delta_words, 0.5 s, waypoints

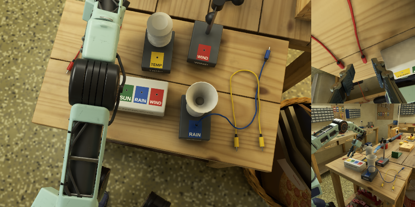R -184 968 343, -30 77 -57, 90 2 -44, 44. Base. Camera 1025, 0 98 21, 100 0 0

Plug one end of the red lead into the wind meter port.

R left 10 down 31 near 25 tipright 1 close 17
